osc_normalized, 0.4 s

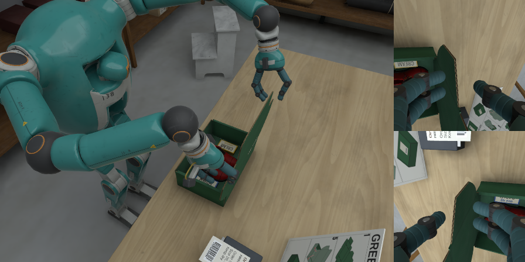R 651 -186 1045, 31 23 -92, -95 0 -32, 35, tips 0 -27 145, 12 26 147, -12 25 147. L 663 165 1052, 32 -22 -92, 95 3 32, 36, tips 0 27 146, 12 -26 146, -12 -26 147. Base. Camera 795 -555 1674, -33 57 -75, 88 48 -1

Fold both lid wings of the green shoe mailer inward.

[0.063, 0.050, 0.020, 0.000, 0.000, 0.000, 0.44, 0.000, 0.000, 0.000, 0.000, 0.000, 0.000, 0.000, 0.000, 0.000, 0.001, -0.004, -0.003, 0.000, 0.000, 0.000, 0.43, 0.000, 0.000, 0.000, 0.000, 0.000, 0.000, 0.000, 0.000, 0.000, 0.000, 0.000, 0.000]
